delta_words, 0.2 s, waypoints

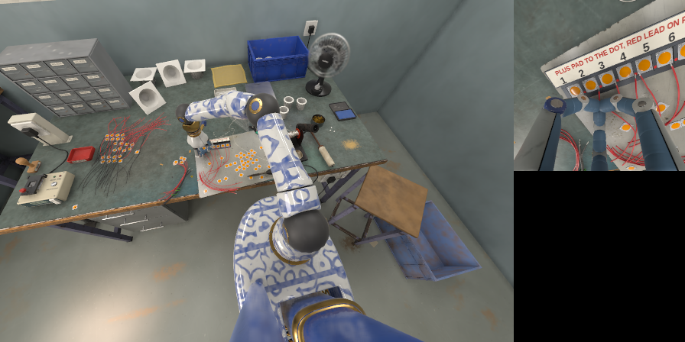R -268 709 504, -1 100 0, 74 1 -67, 0, tips 0 -6 134, 6 4 134, -6 4 135. Base. Camera 1480, 0 87 49, 100 0 0

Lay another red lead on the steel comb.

R left 1 down 1t500506495i493495495m508495494 B500500500
